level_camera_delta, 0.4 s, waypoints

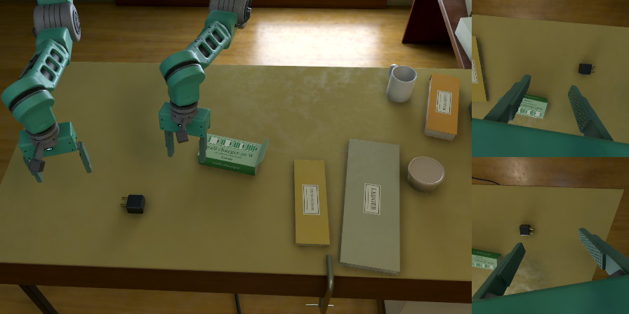R -431 957 710, 0 100 0, -97 0 -23, 104. L -143 978 770, -5 98 -17, -97 -1 25, 71. Base. Camera 1213, -2 79 61, 100 2 0

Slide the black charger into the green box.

R500500500 L462532495483551509500 B500500500
